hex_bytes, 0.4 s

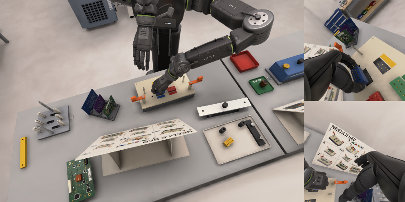R -42 451 421, 0 100 0, -22 0 -98, 81, tips 13 -10 103, 18 89 104, 3 90 105, -11 90 102, -24 88 86. L -2 696 426, 0 100 -1, 95 0 31, 39, tips 12 -12 105, 20 -64 105, 5 -64 106, -9 -36 47, -18 -35 43. Base. Camera 794, -6 89 46, 100 7 0

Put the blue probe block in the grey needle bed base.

8018008008008008000008008008008008008008008008008008008008008008008107FC8637F27F8810B36800800800800800800800800800800800800800800800800800800
